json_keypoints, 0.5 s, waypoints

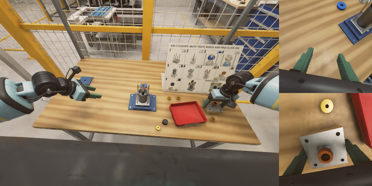R 482 -414 27, -1 0 -100, 2 100 0, 84. L 463 254 128, 45 -46 -77, -71 -70 0, 56. Base. Camera 134 4 558, 62 4 -78, 6 -100 0
{"right": {"points": [483.2, -414.4, 147.5, 481.2, -466.1, 27.5, 483.0, -362.6, 27.5]}, "left": {"points": [408.8, 308.3, 220.5, 435.7, 226.8, 128.3, 489.9, 280.5, 128.3]}, "base": [0.0, 0.0, 0.000]}

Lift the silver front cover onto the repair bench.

{"right": {"points": [482.8, -412.6, 139.3, 481.6, -470.1, 19.4, 483.1, -355.6, 19.2]}, "left": {"points": [408.6, 308.7, 220.3, 435.5, 227.2, 128.2, 489.7, 280.8, 128.1]}, "base": [0.0, -0.2, 0.000]}
